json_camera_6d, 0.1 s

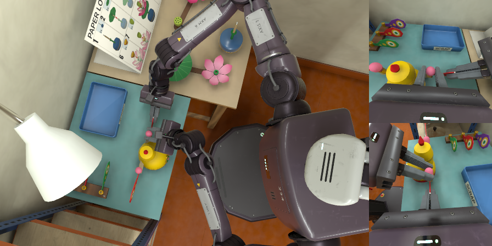R -112 -16 1261, -18 76 62, -96 -26 4, 2. L -125 39 1240, -71 -10 69, 26 -96 13, 23. Base. Camera 1320, 0 -14 -99
{"right": {"position": [-0.112, -0.016, 1.261], "rotation": [-0.193, 0.592, -0.783, -0.965, -0.260, 0.042], "gripper": 0.002}, "left": {"position": [-0.125, 0.039, 1.240], "rotation": [-0.651, -0.275, -0.708, 0.261, -0.956, 0.131], "gripper": 0.023}, "base": [0.000, 0.000, 0.000]}

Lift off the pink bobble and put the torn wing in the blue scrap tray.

{"right": {"position": [-0.112, -0.016, 1.261], "rotation": [-0.193, 0.590, -0.784, -0.965, -0.261, 0.042], "gripper": 0.000}, "left": {"position": [-0.125, 0.040, 1.239], "rotation": [-0.651, -0.274, -0.708, 0.261, -0.956, 0.131], "gripper": 0.018}, "base": [0.000, 0.000, 0.000]}
